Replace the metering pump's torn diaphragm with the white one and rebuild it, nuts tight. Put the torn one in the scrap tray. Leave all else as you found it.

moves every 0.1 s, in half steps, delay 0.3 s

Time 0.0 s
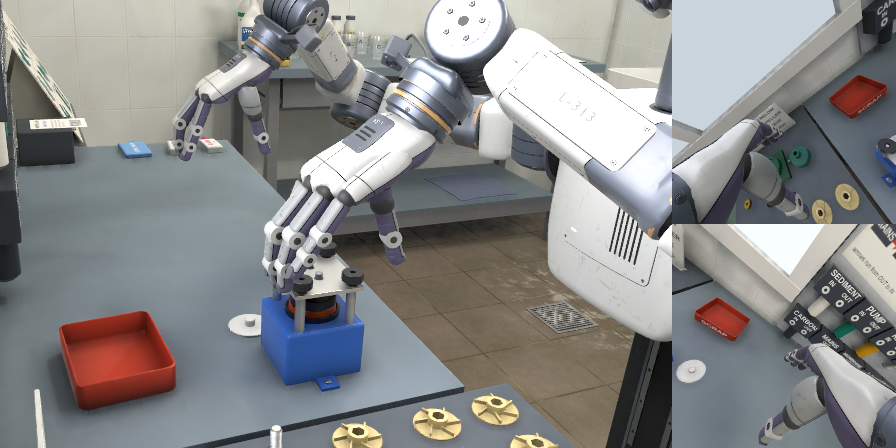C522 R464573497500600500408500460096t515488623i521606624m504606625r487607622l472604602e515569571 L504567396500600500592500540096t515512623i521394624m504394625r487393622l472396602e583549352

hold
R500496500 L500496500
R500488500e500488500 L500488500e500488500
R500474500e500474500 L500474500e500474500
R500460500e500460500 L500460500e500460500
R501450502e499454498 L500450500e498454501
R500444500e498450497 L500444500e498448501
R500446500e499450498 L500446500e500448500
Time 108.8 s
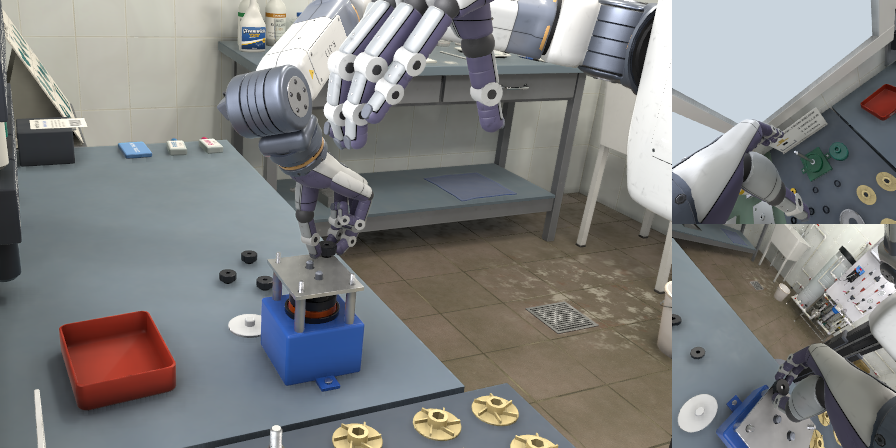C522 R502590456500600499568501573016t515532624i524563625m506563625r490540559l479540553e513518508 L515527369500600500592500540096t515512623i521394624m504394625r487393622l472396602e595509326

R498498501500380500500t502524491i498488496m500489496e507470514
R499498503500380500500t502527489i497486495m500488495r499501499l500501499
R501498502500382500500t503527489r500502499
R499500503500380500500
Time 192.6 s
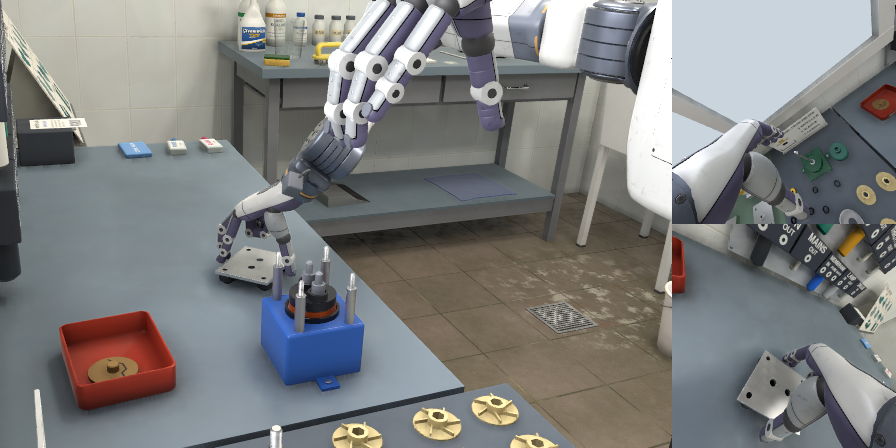C522 R476618500498600501406498533096t515490623i523603625m506603625r490540566l478539560e534529556 L515527369500600500592500540096t515512623i521394624m504394625r487393622l472396602e594510326

Rt501515502i500497502m500495500r500500498l501501498
Rt501527501i499491502m500490500r500500497
Rt501528500i499487502m500487500r500500497l501501497
Rm500485499r500500497
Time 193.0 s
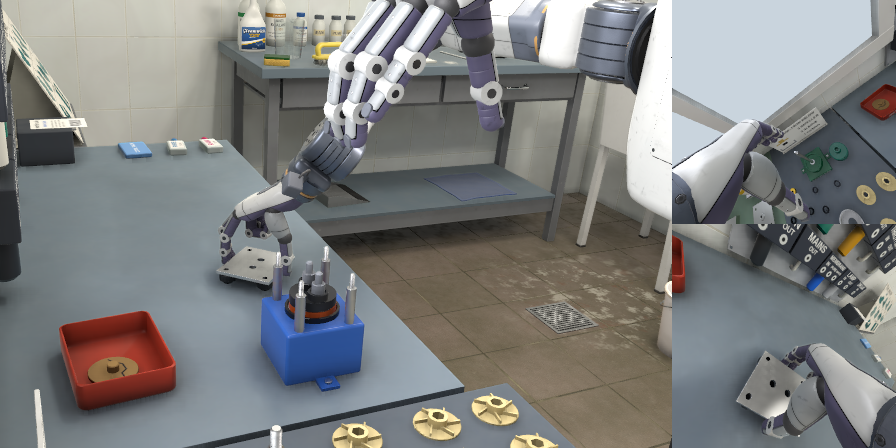C522 R476618500498600501406498533083t515497624i524595625m506595625r490540566l478539560e534529556 L515527369500600500592500540096t515512623i521394624m504394625r487393622l472396602e594510326

Rr500500497l500500498
Rr500500497l500500498
Rr500500497l500500498
R500498500
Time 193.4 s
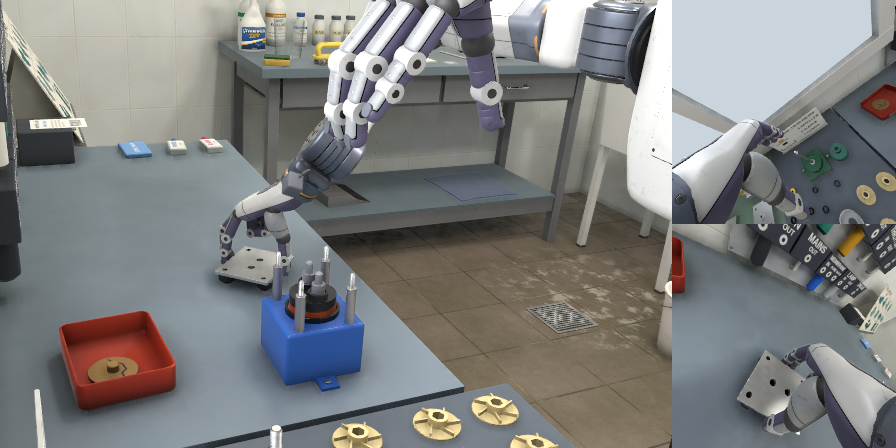C522 R476618500498600501406498533081t515500625i523596626m507596625r490540562l479540556e534529556 L515527369500600500592500540096t515512623i521394624m504394625r487393622l472396602e594510326

R500490500r500501497l500501498
R500474500500498500500
R501450497500490500500
R503426491500482500500r499501499l500501498
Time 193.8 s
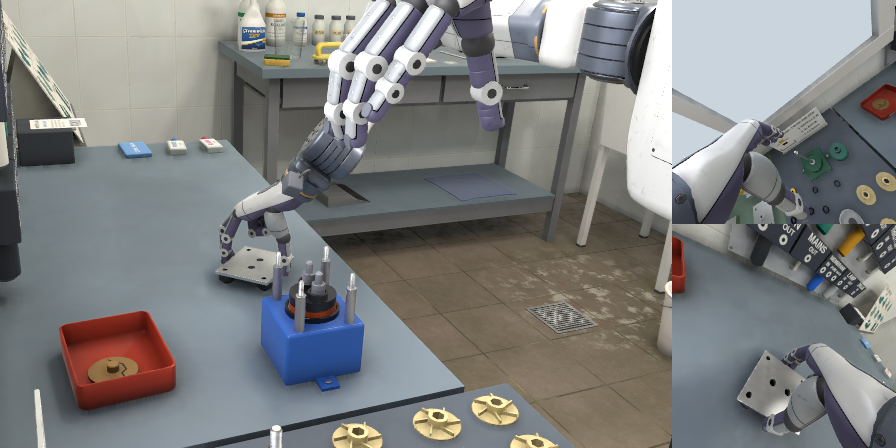C522 R476618500498600501406498533081t515500625i523596626m507596625r490540559l479540554e534529556 L515527369500600500592500540096t515512623i521394624m504394625r487393622l472396602e594510326

R509408477500474500500
R516398463500470500500
R524404443500470500500t500526499r500501499
R530418427500470500500
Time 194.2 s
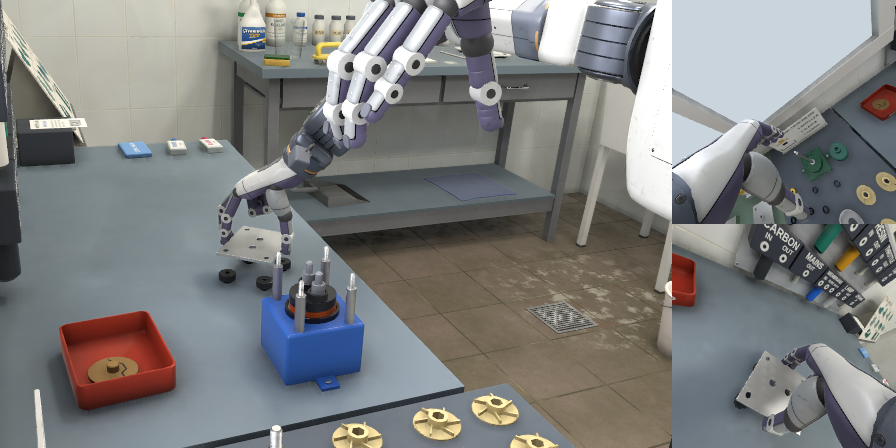C522 R476607499498600501403498525081t515500625i523596626m507596625r490542557l478541552e538527559 L515527369500600500592500540096t515512623i521394624m504394625r487393622l472396602e594510326

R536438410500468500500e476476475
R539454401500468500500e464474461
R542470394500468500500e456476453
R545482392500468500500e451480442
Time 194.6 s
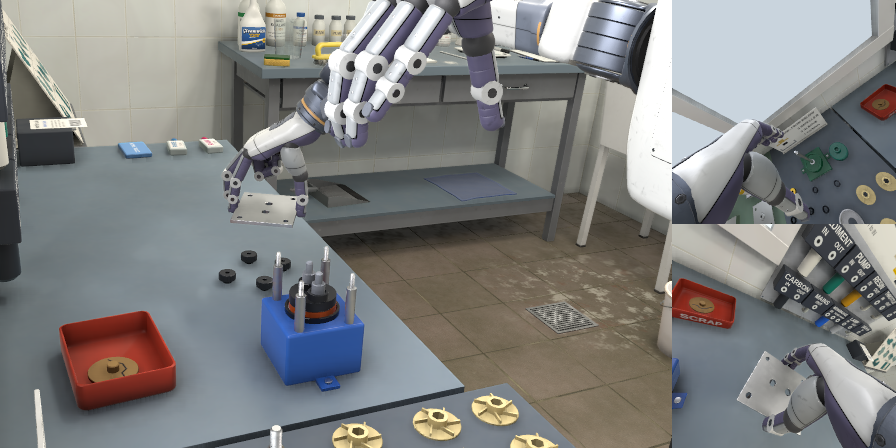C522 R481589486498600500400498504081t515500625i523596626m507596625r490542556l478542551e540524561 L516527370500600500592500540096t515512623i521394624m504394625r487393622l472396602e594510326

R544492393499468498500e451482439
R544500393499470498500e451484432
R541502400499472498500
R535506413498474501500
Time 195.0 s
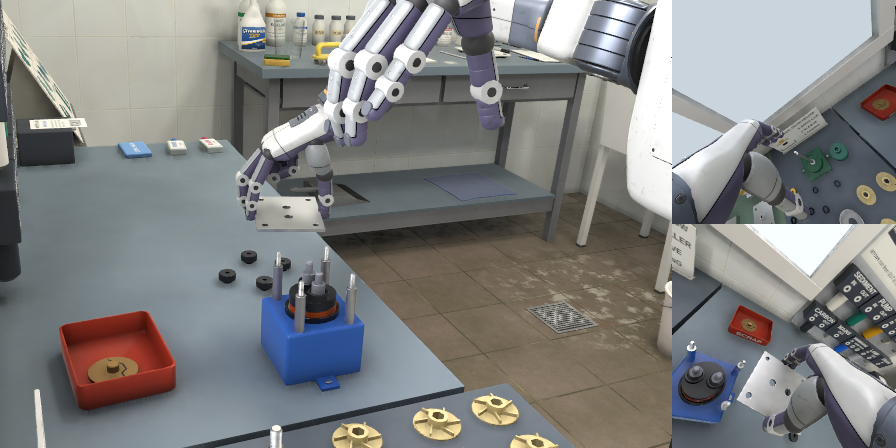C522 R490583465498600500402498481081t515500625i523596626m507596625r490542556l478542551e532519552 L515527369500600500592500540096t515512623i521394624m504394625r487393622l472396602e594510326

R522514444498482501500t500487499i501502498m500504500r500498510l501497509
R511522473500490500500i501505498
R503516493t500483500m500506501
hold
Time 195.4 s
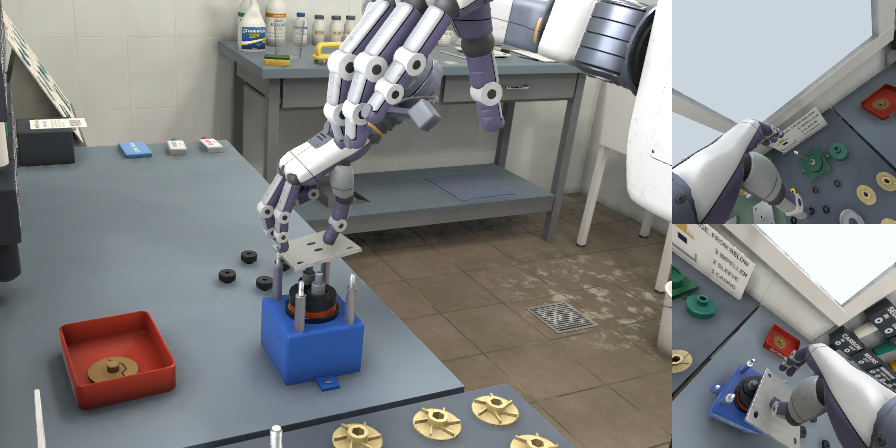C522 R498584446498600499407498463044t515524624i523584627m506582624r490542556l478542551e523516539 L515527369500600500592500540096t515512623i521394624m504394625r487393622l472396602e594510326

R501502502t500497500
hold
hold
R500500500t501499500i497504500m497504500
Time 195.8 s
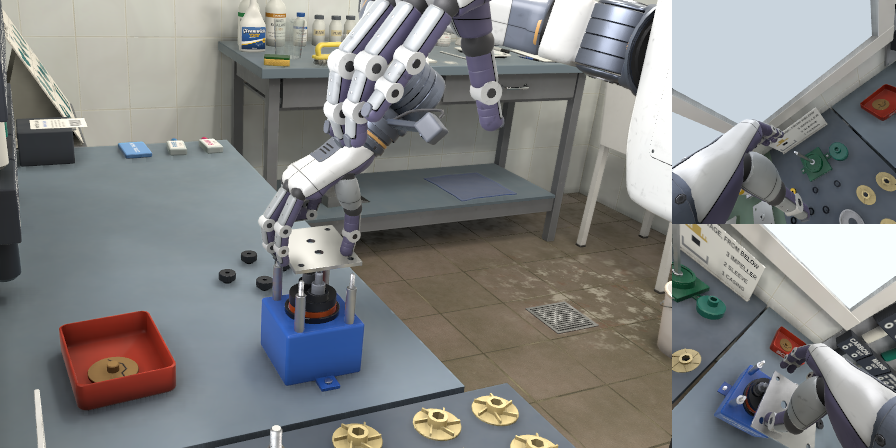C522 R498587444498600500408498460070t515505624i524589626m507589625r490540566l479539560e521517536 L515527370500600500592500540096t515512623i521394624m504394625r487393622l472396602e594510326

Ri497503500m498511500
Ri498503500m498511500
Ri499503500m500511499
Ri500503500m500509499
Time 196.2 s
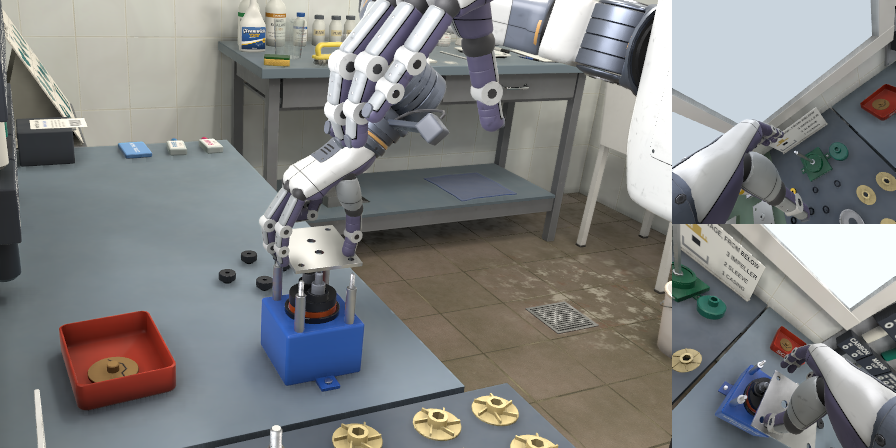C522 R499587444498600500408498460073t515504624i522591626m505591626r490540566l479539560e521518536 L515527369500600500592500540096t515512623i521394624m504394625r487393622l472396602e594510326

Ri500503500m500507499
Ri500503500m500505500
hold
Ri500503500
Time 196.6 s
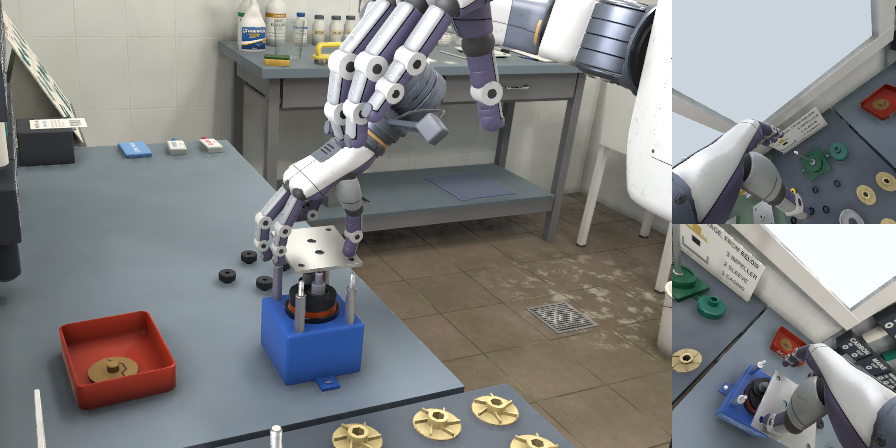C522 R499587444498600499408498460082t515503624i521595626m504606625r490540566l479539560e521518536 L515527369500600500592500540096t515512623i521394624m504394625r487393622l472396602e594510326

Ri500503500
Ri500503500
Ri500504499
Ri500505498
Ri501511496
Ri501507498
Ri501504499
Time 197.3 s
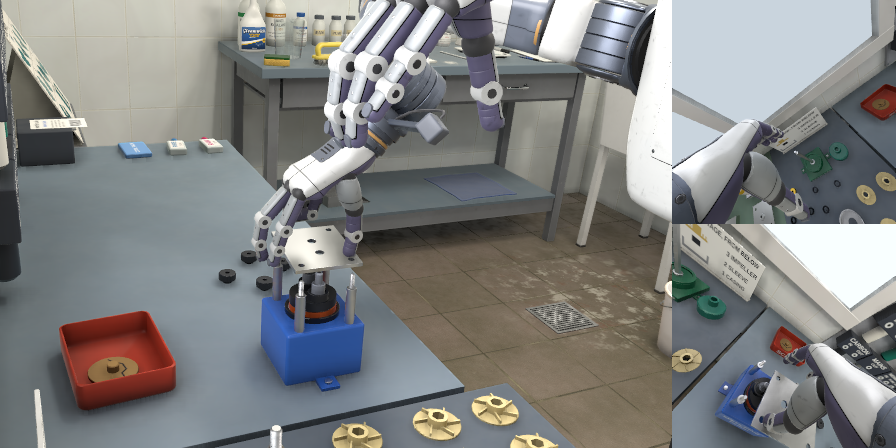C522 R499587444498600499408498460087t516503624i521601625m504609625r490540566l479539560e521518536 L515527369500600500592500540096t515512623i521394624m504394625r487393622l472396602e594510326

Ri500503499
hold
Ri500502499
hold
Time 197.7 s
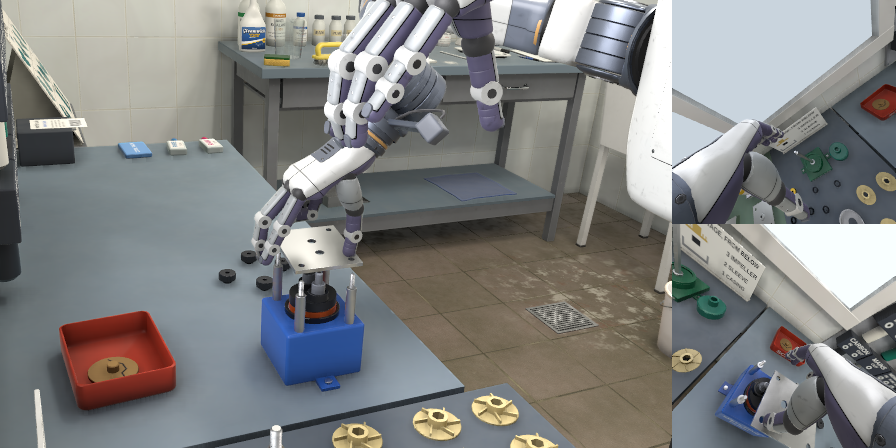C522 R499587444498600499408498460092t516503624i522611622m504609625r490540566l479539560e521518536 L515527369500600500592500540096t515512623i521394624m504394625r487393622l472396602e594510326

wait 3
R498500501500504500500
R498498504500510500500
R497496507500516500500
R498496508500522500500
R497496509500530500500
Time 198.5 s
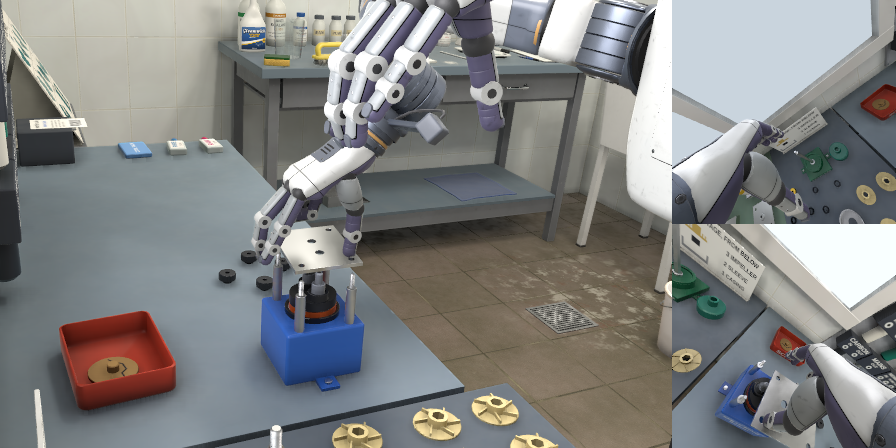C522 R499587444498600500408498461092t516503624i522611622m504609625r490540566l479539560e521518535 L515527369500600500592500540096t515512623i521394624m504394625r487393622l472396602e594510326

R496496512500536500500
R496496515500538500500
R497498514500538500500
R500498514500538500500
